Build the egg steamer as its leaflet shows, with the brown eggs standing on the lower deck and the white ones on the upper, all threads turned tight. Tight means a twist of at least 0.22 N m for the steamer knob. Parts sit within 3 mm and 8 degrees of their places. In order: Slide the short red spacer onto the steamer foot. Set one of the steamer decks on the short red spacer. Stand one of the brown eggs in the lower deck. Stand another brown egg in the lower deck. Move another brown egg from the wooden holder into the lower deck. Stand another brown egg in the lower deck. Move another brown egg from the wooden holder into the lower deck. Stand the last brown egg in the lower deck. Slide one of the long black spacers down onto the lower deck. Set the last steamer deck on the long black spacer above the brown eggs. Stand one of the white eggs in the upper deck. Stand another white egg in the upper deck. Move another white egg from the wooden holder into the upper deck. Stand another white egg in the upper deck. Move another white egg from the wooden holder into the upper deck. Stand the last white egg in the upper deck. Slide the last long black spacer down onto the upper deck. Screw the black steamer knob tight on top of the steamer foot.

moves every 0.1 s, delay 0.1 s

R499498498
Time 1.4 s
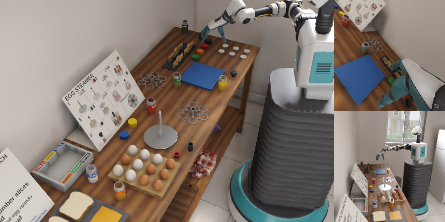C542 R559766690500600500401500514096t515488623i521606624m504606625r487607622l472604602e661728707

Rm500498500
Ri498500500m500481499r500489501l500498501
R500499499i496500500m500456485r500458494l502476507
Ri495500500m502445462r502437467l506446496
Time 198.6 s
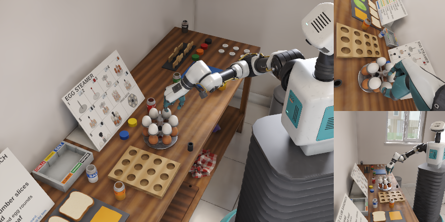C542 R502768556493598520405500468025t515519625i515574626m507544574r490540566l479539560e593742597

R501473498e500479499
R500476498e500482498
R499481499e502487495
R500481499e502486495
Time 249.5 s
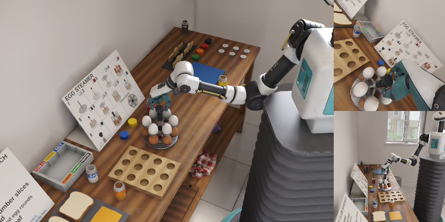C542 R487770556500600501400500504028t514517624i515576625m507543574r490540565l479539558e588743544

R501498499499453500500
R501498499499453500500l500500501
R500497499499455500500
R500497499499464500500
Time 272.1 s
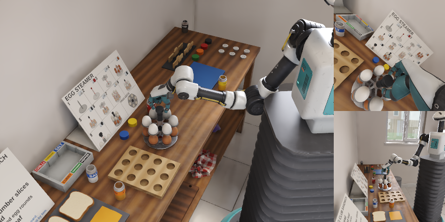C542 R488771556500600501402500519027t515517624i515576625m506543574r490540565l478540558e588743544

R501499499499449500500
R501498499499449499500t500505500i500495500
R501498499499449499500
R500498499498451499500
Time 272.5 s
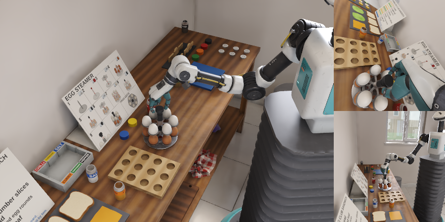C542 R488771556500600501411500454025t515519624i515575625m506543574r490540566l478539559e585739557

R500498500498462500500t500504500i500495500
R501497499499477500500t500502500i500497500
R502497499499496499500t501509498i501492498m500500499r500500498l500500499
R502498499499513499500t501515496i502485496m500500497r500500497l501500497
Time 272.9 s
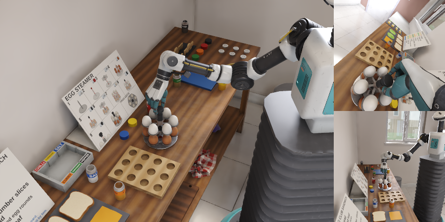C542 R487771556499600500449500414021t515522625i515571626m506543574r490540566l478539559e575731562

R502498499500531500500t501517496i502484496m500500497
R502498499501545500500t502517496i502484496m500500497r500500497l501501497
R501498499500550500500m500500497r500500497
R501498499500551500500i502483496m500500497l500500498
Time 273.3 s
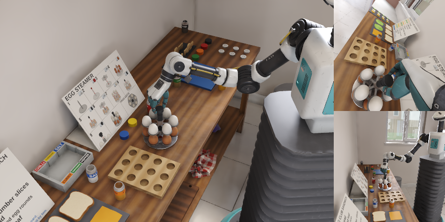C542 R488771556500600500419500441018t514523624i515570625m506543570r490540563l479540556e583737560

R501498498500552500500m500500497r500500497l500500498
R500498498501551500500
R500498498501551500500t504516496m500500497r500501497l500501498
R500498498501551499500
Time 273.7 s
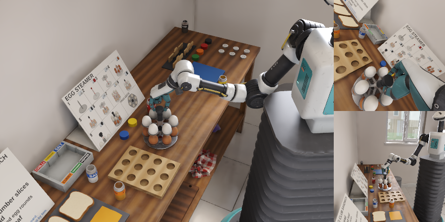C542 R488771556500600499401500514018t514523624i515570625m506543567r490540559l479540554e588744544

R500498498501551499500
R500498498501551499500t503517496i502484496m500501498r500501499l500501498
R500498498501552500500
R500498498501552500500
